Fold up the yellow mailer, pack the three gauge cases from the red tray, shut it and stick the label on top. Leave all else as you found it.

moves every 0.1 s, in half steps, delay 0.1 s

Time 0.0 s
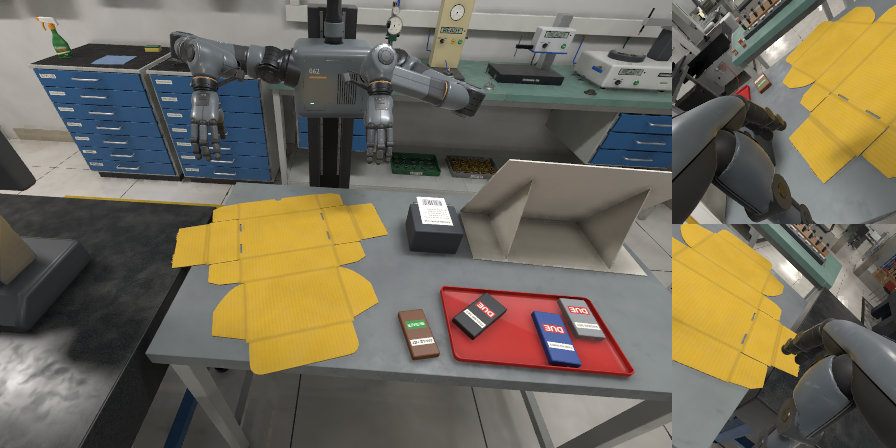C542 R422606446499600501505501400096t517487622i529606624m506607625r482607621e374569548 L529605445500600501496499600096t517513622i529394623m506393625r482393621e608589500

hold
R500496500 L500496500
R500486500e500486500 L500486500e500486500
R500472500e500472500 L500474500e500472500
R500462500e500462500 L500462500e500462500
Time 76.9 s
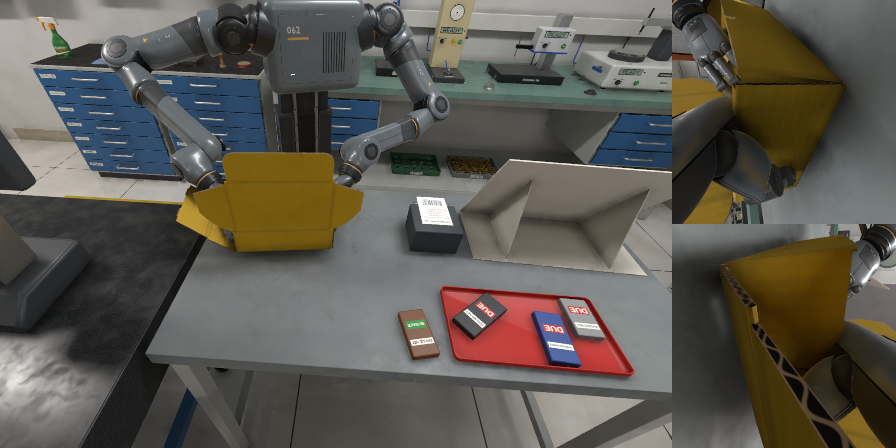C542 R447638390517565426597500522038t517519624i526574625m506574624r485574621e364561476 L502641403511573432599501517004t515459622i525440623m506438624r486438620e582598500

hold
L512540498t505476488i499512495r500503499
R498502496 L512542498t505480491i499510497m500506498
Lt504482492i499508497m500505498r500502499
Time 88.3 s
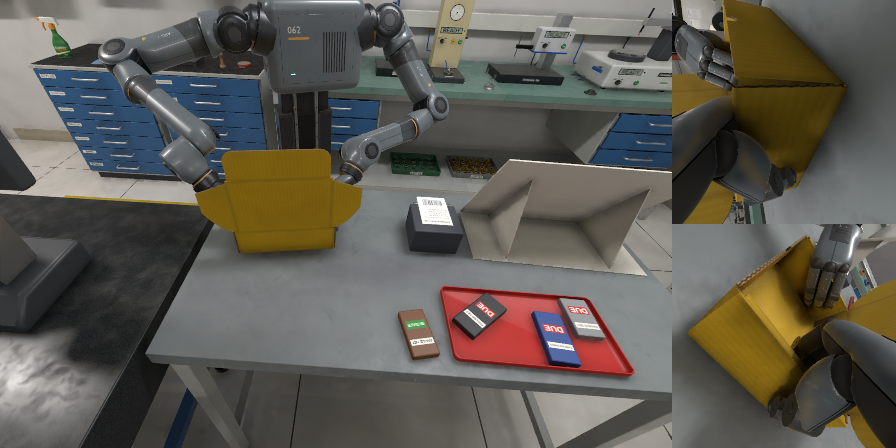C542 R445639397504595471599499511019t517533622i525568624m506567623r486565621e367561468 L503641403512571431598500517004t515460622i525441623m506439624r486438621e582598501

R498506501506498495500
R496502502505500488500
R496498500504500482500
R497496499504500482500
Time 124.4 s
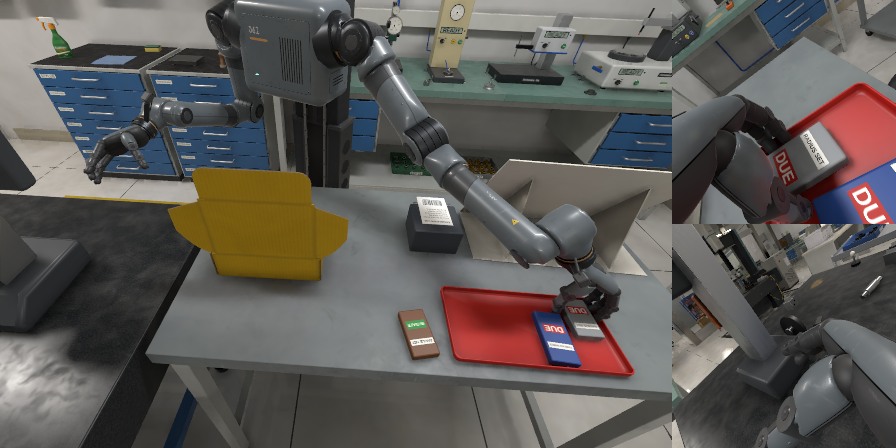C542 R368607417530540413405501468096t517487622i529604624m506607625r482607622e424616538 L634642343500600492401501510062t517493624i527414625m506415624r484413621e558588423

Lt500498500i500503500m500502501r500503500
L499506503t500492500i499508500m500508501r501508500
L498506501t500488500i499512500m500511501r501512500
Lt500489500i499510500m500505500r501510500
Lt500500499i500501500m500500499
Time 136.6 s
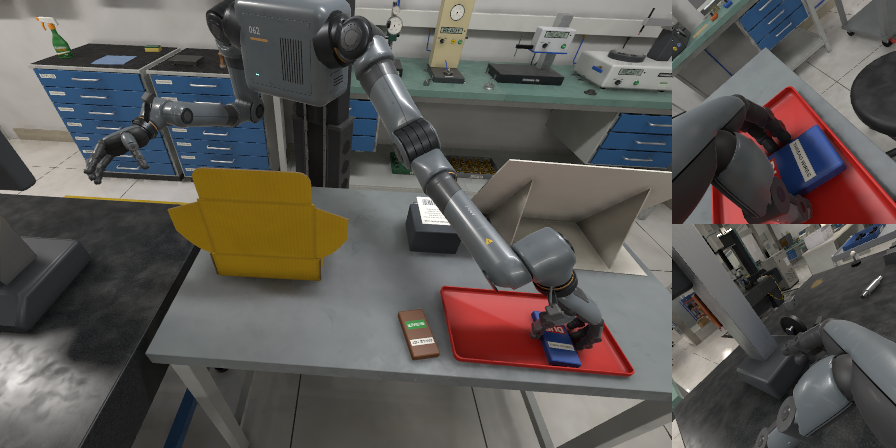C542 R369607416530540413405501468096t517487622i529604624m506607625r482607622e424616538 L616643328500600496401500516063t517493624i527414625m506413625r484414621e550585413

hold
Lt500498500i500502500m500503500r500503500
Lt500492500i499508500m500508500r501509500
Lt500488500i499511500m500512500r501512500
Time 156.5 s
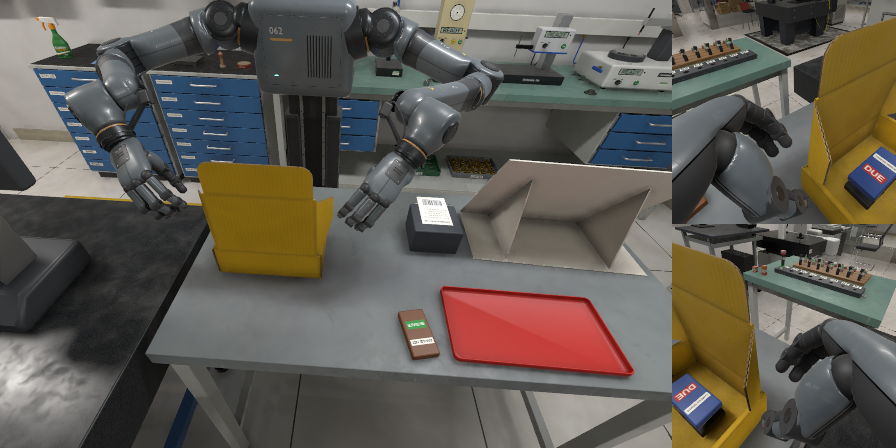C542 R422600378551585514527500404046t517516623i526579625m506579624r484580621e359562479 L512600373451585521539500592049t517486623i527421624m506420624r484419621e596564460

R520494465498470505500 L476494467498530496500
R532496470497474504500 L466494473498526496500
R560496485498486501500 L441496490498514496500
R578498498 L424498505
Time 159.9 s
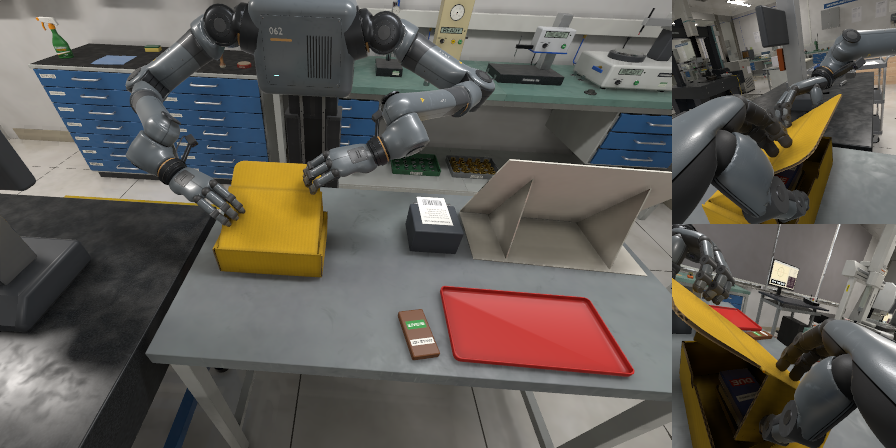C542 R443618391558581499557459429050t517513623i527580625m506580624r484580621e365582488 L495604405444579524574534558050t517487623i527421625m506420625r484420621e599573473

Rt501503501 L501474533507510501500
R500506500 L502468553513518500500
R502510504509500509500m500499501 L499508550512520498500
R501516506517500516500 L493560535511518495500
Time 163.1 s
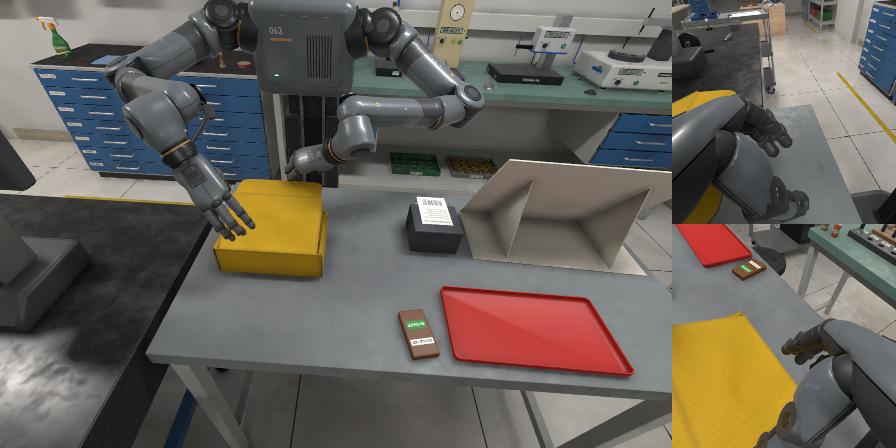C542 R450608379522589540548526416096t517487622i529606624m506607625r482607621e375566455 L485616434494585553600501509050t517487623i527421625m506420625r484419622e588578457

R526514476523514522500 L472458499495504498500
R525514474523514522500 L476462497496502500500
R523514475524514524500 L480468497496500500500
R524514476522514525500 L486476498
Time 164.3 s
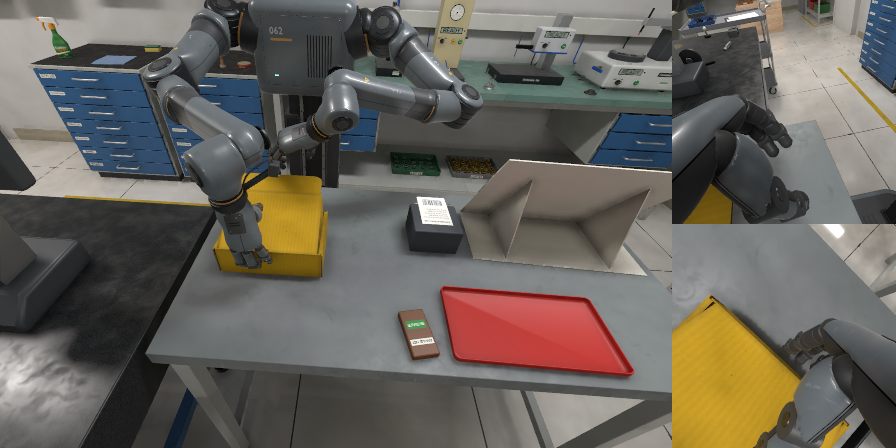C542 R463620373504571570511569429096t517487622i529606624m506607625r482607621e410561433 L478605433496588548600500507050t517487623i527421625m506420625r484419622e583575449

hold
R500502500
hold
hold
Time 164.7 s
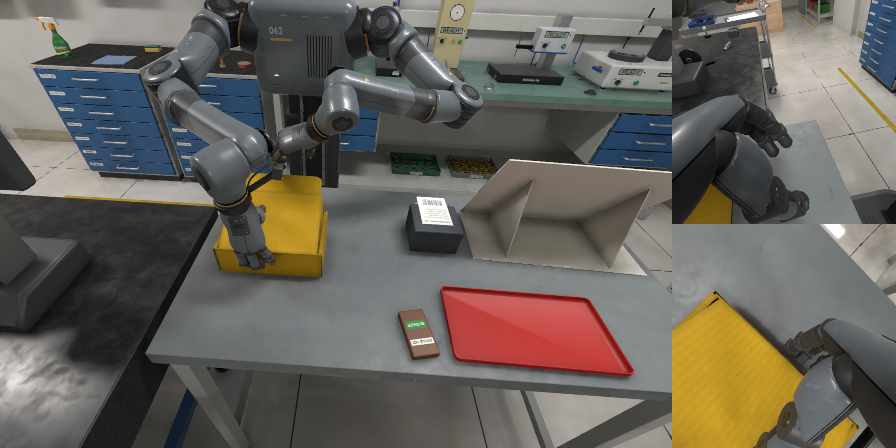C542 R464622374504571570511569429096t517487622i529606624m506607625r482607621e410563433 L478605433496588548600500507050t517487623i527421625m506420625r484419622e583575449

hold
hold
R499498503 L500500500
hold
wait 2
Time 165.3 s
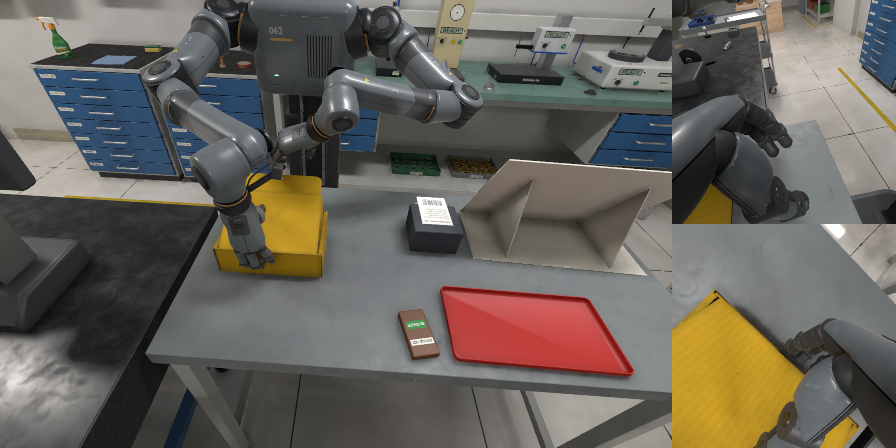C542 R464622374504571570511569429096t517487622i529606624m506607625r482607621e409563434 L478605433496588548600500507050t517487623i527421625m506420625r484419622e583575449

hold
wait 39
L500526491490500498500
L501552484480500497500
L501552488479500498500
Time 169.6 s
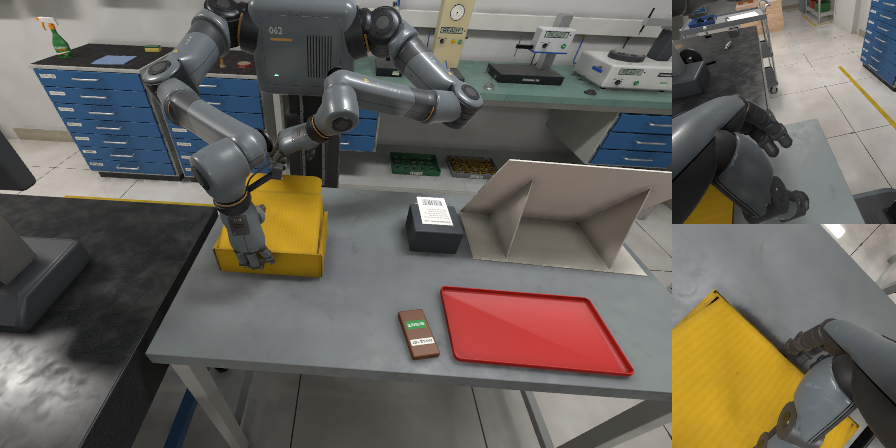C542 R464622374504571570511569429096t517487622i529606624m506607625r482607621e409563434 L478607432497589545600500507050t517487623i527421625m506420625r484419622e583576449

L502540495477500498500
L503536496476498497500r500500499
L500534496476498497500
L500528487477500498500
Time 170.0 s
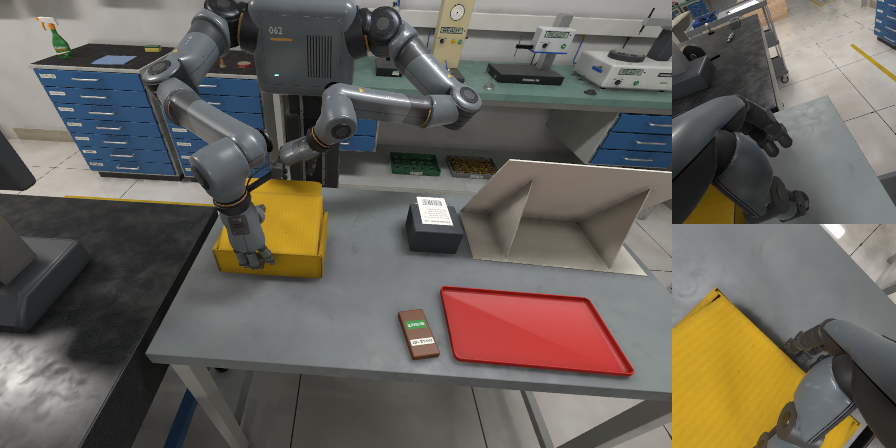C542 R464622374504572570511569428096t517487622i529607623m506607625r482607621e409563434 L478617430498595530600499508050t517487623i527421625m506420625r484420621e584577452

L499522476479500498500
L499516467481500498500
Ri500496501 L499512462484498499500
Ri500495502m500498500 L500512462486498498500
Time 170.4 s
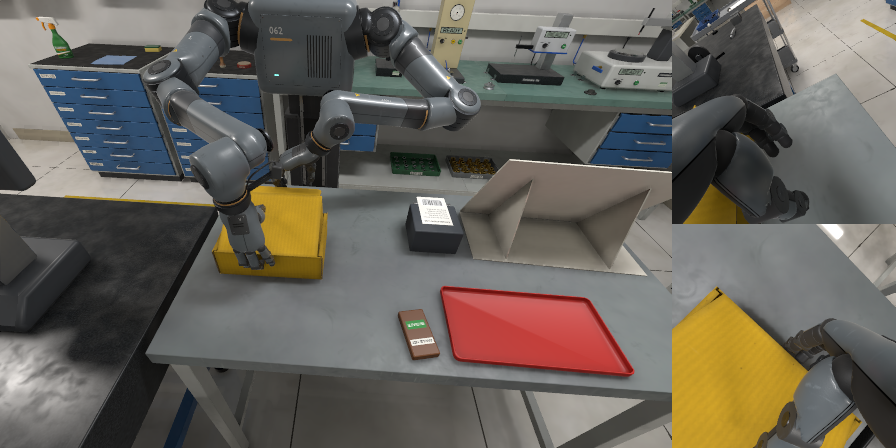C542 R464622374504572569511569428096t517487622i529609622m506609624r482607621e409563433 L478622426499599514600500507050t517487623i527421625m506420625r484420621e584579453

L499512462486498498500
Ri499494502m500497500 L500508464484498499500
Rm500497501 L499504467483498498500
Ri499493503 L498502470483498498500r500499501
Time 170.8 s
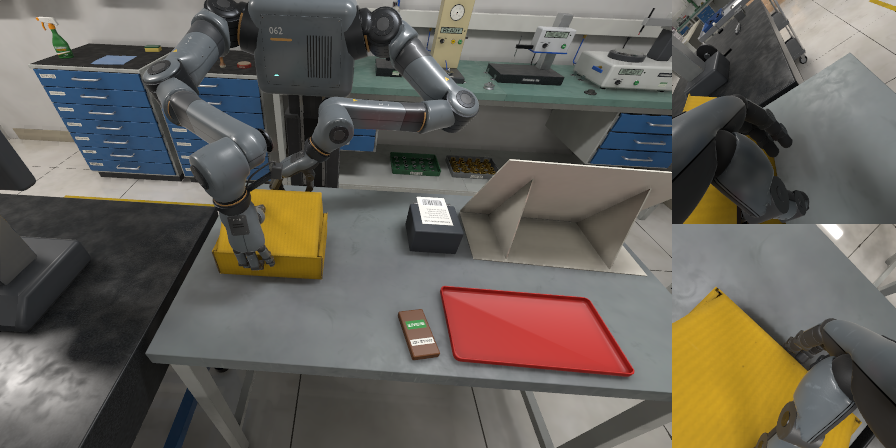C542 R464622373504572569511569428096t517486621i529609622m506608624r482607621e409563433 L477625418500600502600500507050t517487623i527421625m506420625r484420621e583579453

Rt500502501 L497498472484498499500
L499496480484498499500
R501504506497500499500t501504502m500501500 L498498488485498501500r500498500
R499508512486500498500t501505502e461506511 L497498495489498501500
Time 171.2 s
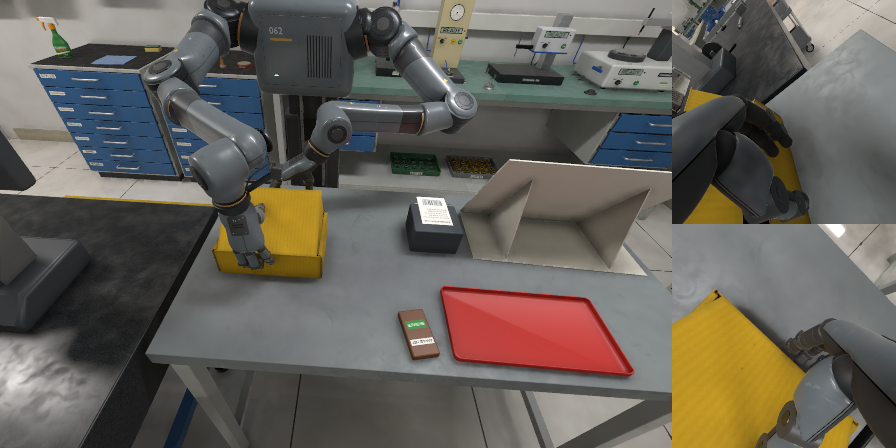C542 R464622373504571570510570429096t517484621i529606624m506606625r482607621e410562433 L477626413502600490600499507050t517487623i527421625m506420625r484420622e582580452

R499512516474500498500e437510521 Le501496497
R498514519469498496500t501506502
R496514518470498493500t500506502i500498501
R497516515470500495500t500506502 L499498503r500499499
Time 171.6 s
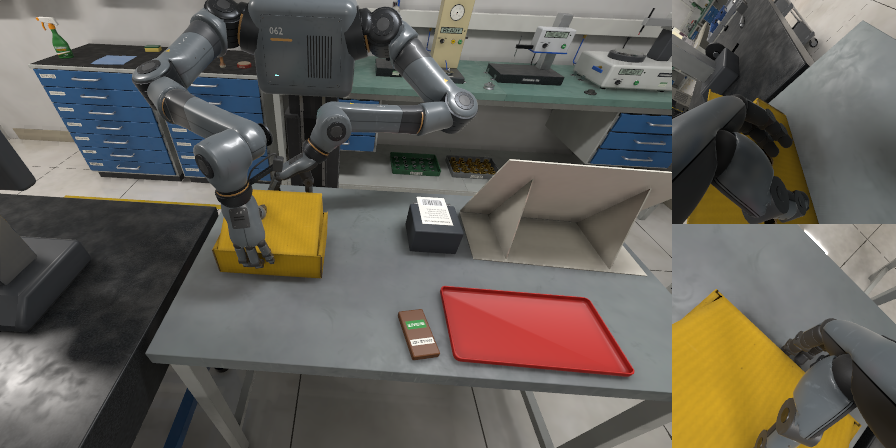C542 R464623375505581558512558419096t518485621i529604624m506607625r482607621e400564437 L477626412502599485600499507050t517487623i527421625m506420625r484420621e582580453

R498518514471500497500 L500496509503498501500
R496520513470500495500t498505501i500499500 L501488524512498501500
R496522513468500494500t498505501 L502484535521498502500
R497522513466498495500t498504501 L502484535529500503500
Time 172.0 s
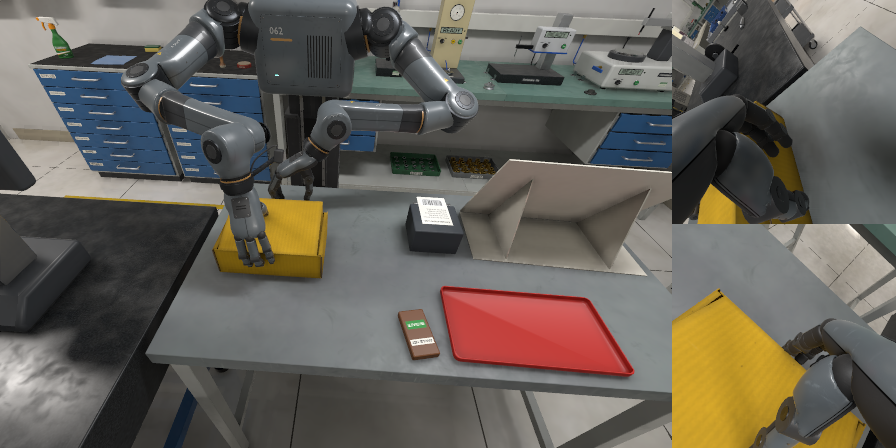C542 R464626377508592539513538408096t518488622i529604624m506607625r482607621e390567443 L477625415502599489600499508050t517487623i527421625m506420625r484419620e583580453

R497520513470498493500i500501500 L501486524528500501500r500501500
R498518510479500495500t498503501i500502500 L499490512516500501500
R497514508490500498500i500502499
R500510504496498500500t498502500i500502499
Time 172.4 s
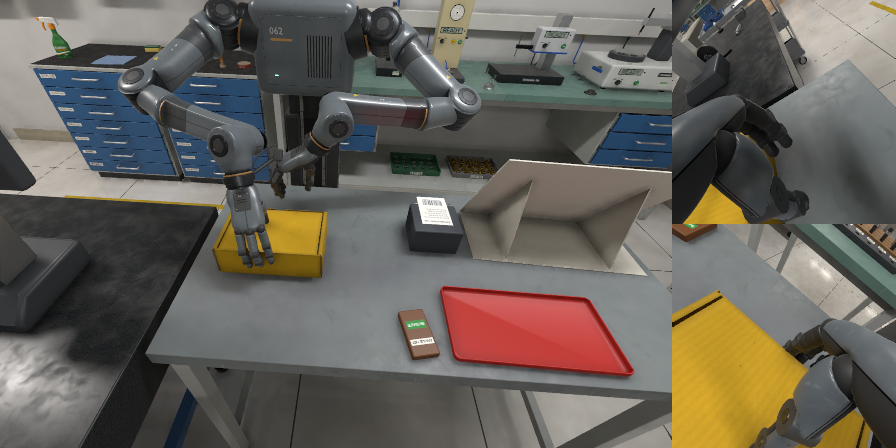C542 R463628378512598518514517402096t518489623i529604624m506607625r482607621e383572450 L477622421500600506600499508050t517487623i527421625m506420625r484419620e584578452

R499512503t498501500
Ri500501500
Rt498501499
hold
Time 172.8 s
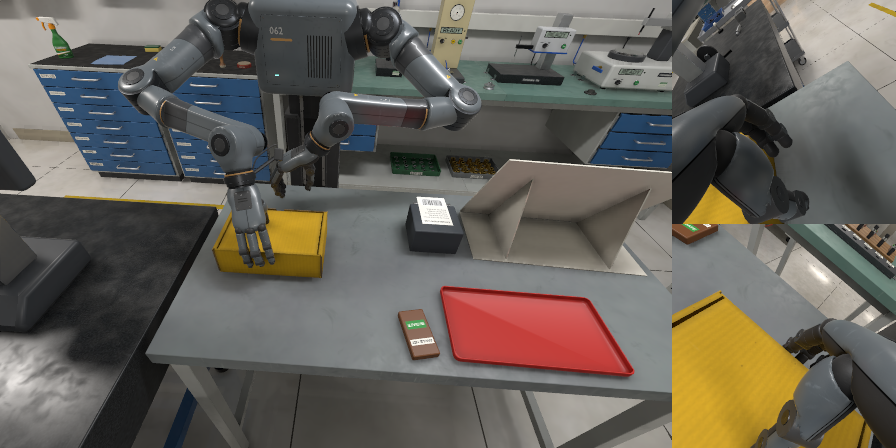C542 R464628378511598517515515402096t517489622i529606623m506607625r482607621e383572450 L477622422500600506600499508050t517487623i527421625m506420625r484420620e584578452

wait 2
Rt498503501
Rt499504501
Rt499505502
Rt499506502
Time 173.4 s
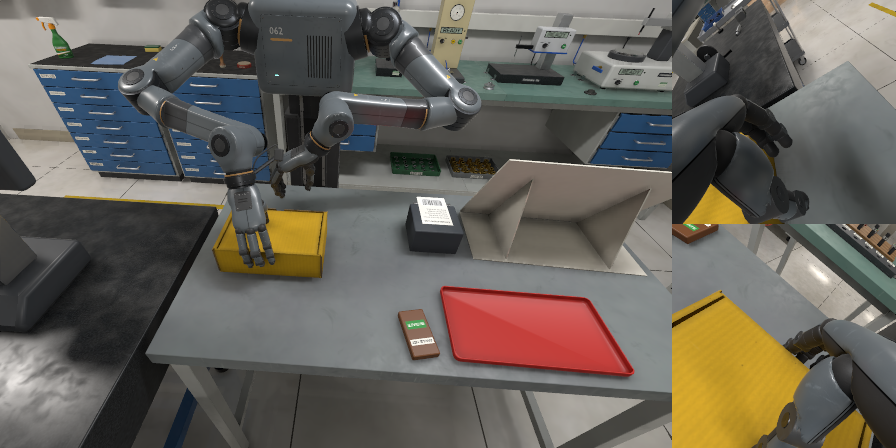C542 R464628378511598517515516402096t517489622i529606623m506607625r482607621e383572450 L477622422500600506600499508050t517487623i527421625m506420625r484420620e584578452

Rt499505501
hold
Rt499503500
hold
Rt499503501
hold
Rt499504501
hold
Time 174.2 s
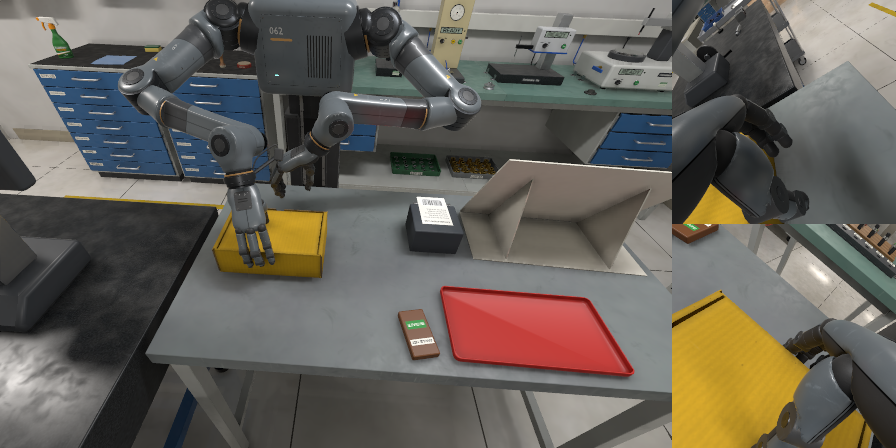C542 R464628378511598517515516402096t517489622i529606623m506607625r482607621e383572450 L477622422500600506600499508050t517487623i527421625m506420625r484420620e584578452

hold
hold
Rt499503500
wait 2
Rt499504501
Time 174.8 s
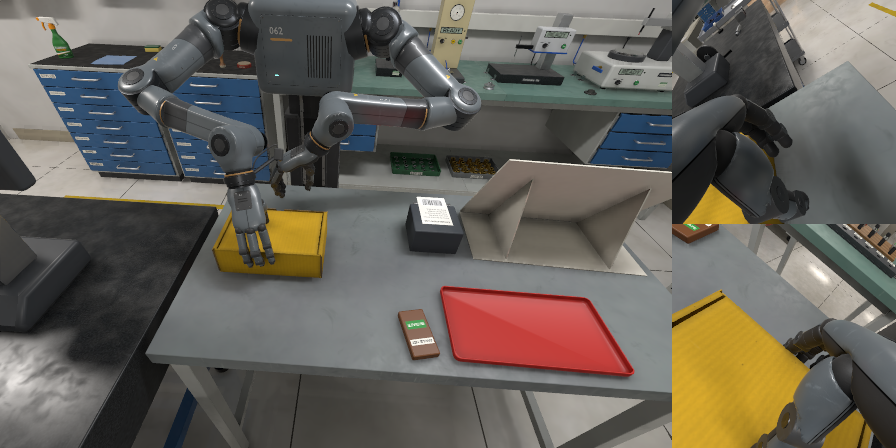C542 R464628378511598518515516402096t517489622i529607623m506607625r482607621e383572450 L477622422500600506600499508050t517487623i527421625m506420625r484420620e584578452

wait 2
Rt500504501i500499500
hold
Rt500511504m500498500r500497500 L501498497501500502500t500498501i500502500m500503500r500502500
R497504495504500500500t500513503m500492500r501492500 L511488483499494507500t500497500m500501499r500505500
R495492489513500503500t500511502i500501500m500488500r501488500 L526476467498488514500t501486499i499507499m500504499
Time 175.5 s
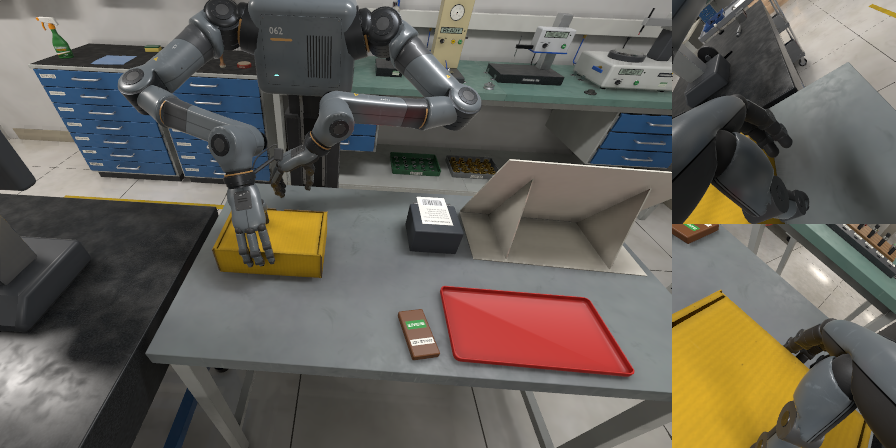C542 R463628378511598518515516402096t517490623i529605623m506606625r482605621e383572450 L477621421499600506600501508049t517486624i526421625m506421625r484421621e584578452

R481458489508500503500m500489499r501488500 L534468458498486519500t500497500i500503500m500503500
R466424495t499503499m500490499r500495500e471456501 L533468458498488517500t500491499i500506499m500504500
R442422501t499502499m500495500r500495500 L518480475498492510500t499504500i500499500m500501500
R423438504t499503499m500497500 L504492494
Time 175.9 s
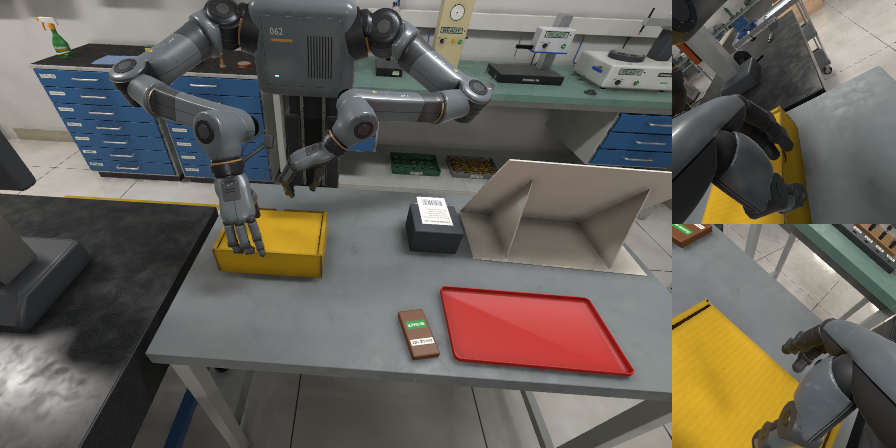C542 R458618376510597523514521403082t517500624i529607623m506592624r483593621e381566449 L484615412486599504598513517035t517478623i526427624m506425624r485424621e590574457

R429460503t500512501i499492503m500496501r500499500
R449478502t500502500i500498500m500499500r500499500 L500502500500500500500
R475490499i499494501 L502502499
Ri499493500
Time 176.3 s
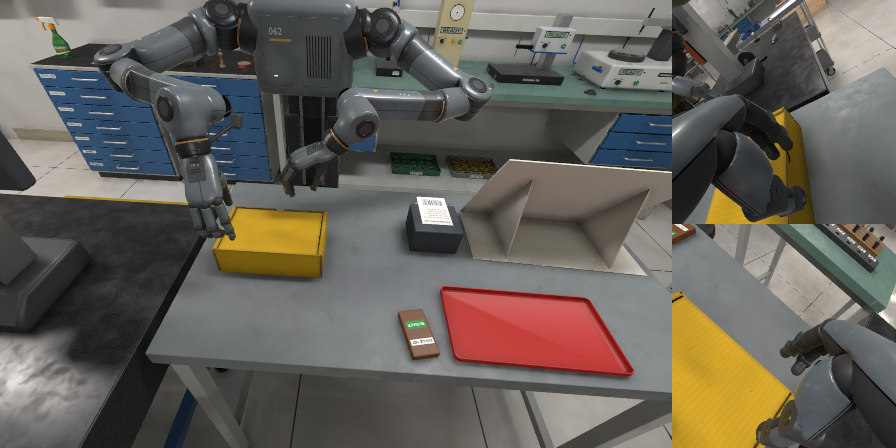C542 R444610377510597523514521403072t517507624i529602625m506589625r483591621e373560455 L484614412486599504597513518041t516482623i526425624m506425624r485424621e591574458

Rt500499500i499490501
Rt501513500i500494502m500496500
Rt500499500i500500499m500501500
Ri500499499m500501500
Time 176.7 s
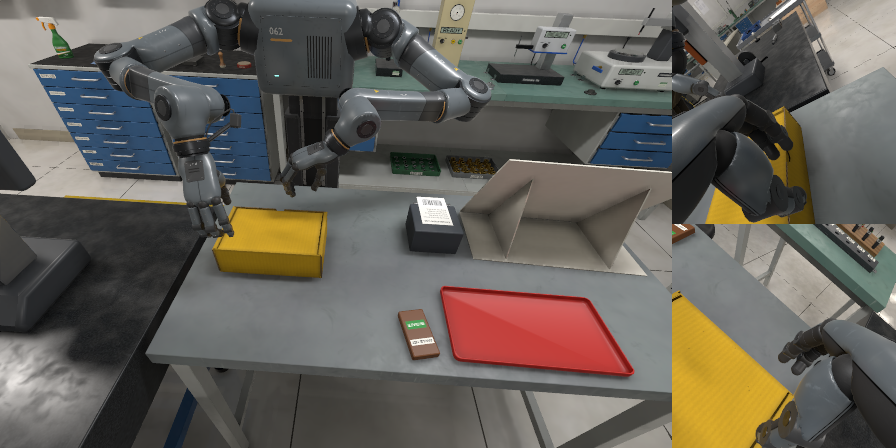C542 R444610377510597523515521403064t517510624i528593626m506588624r484590621e372560455 L484614412486599504597513518041t516482623i526425624m506425624r485424621e591574458

Ri500501499 B497500504
Ri500497500 B486500518
Ri500497500 B472499537
R505494509 L505496509 B461498553
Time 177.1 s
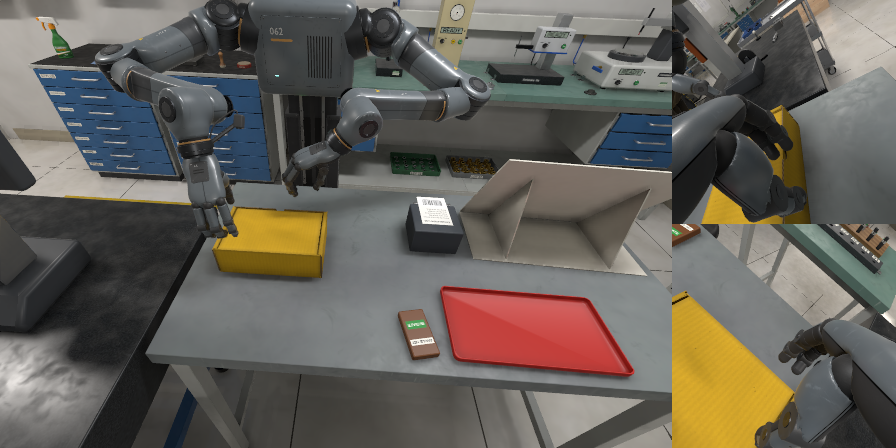C542 R448611379510597524517522404071t516504623i528592625m506590624r484590621e373560456 L486615415486599504597513521041t516482623i526425624m506424624r485424621e592574462

L506494512498498501500 B459498556
B465498546
B479499528
R492510488
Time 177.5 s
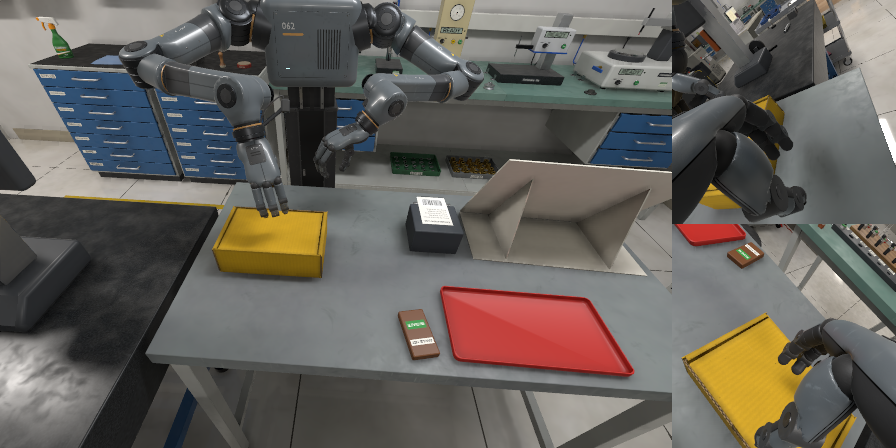C542 R471609394506597524531521407070t517504623i528590625m506590624r484590621e384560456 L503614436485599501592514536041t516482623i526425624m506425624r485424621e600574496

L494506485
R495506491
L501500502500502500500
R502494508500500500500
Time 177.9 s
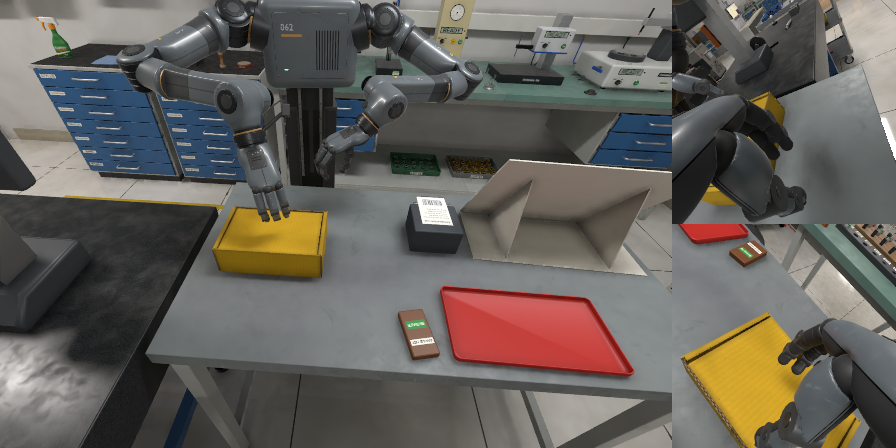C542 R470611392506597525531522408070t517504623i528590625m506590624r484590621e385560457 L502615433485599502592513536041t516482623i526425624m506424624r485424621e600574499

hold
hold
L498502496
hold
